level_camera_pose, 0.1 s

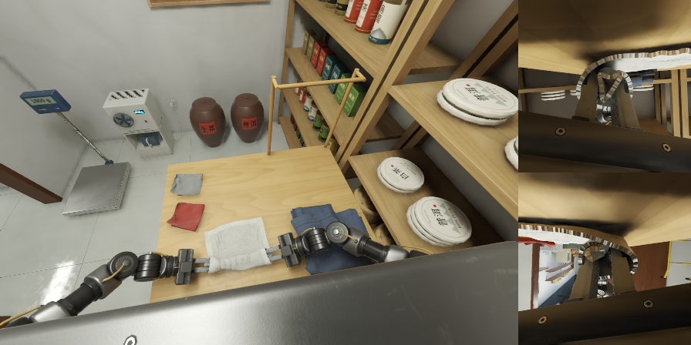R 28 786 167, -88 45 -14, 28 27 -92, 16. L -181 786 135, 88 46 13, 0 -27 96, 16. Base. Head -9 54. Camera 1623, 0 81 58, 100 0 0
R507696292412545486528527408016 L455697284588546513500473596016 B500500500 E500500

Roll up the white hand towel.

R509695292412545486528527408016 L453696284588546513500473596016 E499500
